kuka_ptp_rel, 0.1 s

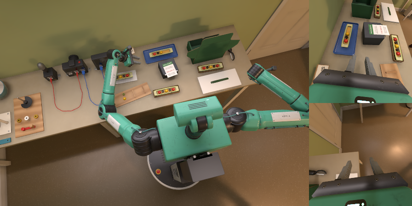R joints 76 106 -78 137 -120 101 114, 324 -586 187, 5 -57 -82, -100 -10 0, 57. L joints 50 30 -31 82 -92 90 -59, 673 164 136, 1 -72 -70, -100 3 -4, 28. Torso joints 638. Base. Camera -87 204 1461, 31 -5 -95, -23 -97 -2

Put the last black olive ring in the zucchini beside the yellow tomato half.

L: PTP_REL {A1 -3.04, A2 2.76, A3 2.02, A4 3.17, A5 2.16, A6 -0.43, A7 -0.28}
